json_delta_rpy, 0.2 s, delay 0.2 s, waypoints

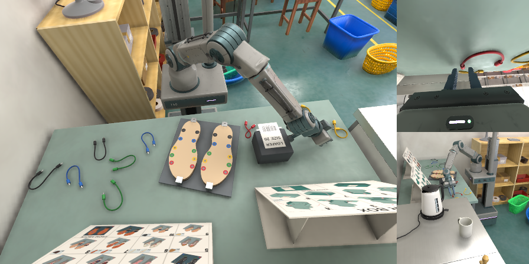R 490 563 828, -11 74 -66, -99 -14 0, 26. Camera 884 64 1516, -57 -2 -82, 8 99 -8

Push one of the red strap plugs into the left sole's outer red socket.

{"arm": {"position": {"x": 0.4, "y": 2.8, "z": -9.3}, "rotation": {"roll": 0.0, "pitch": 0.0, "yaw": -0.8}}}
